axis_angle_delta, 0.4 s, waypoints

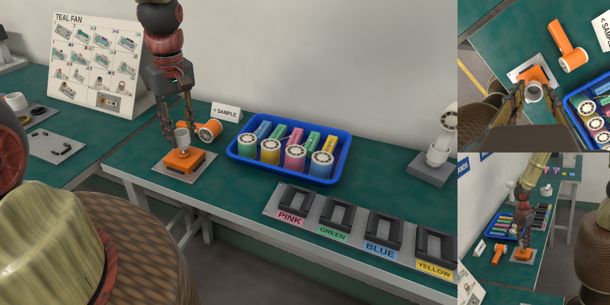R 471 111 94, 0 0 -100, 86 -51 0, 39. Camera -23 -286 515, 69 37 -62, 44 -89 -4

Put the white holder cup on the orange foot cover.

position: -0.1 0.1 -1.0; rotation: -0.46 -0.64 -0.62 0.6; gripper: 3.1
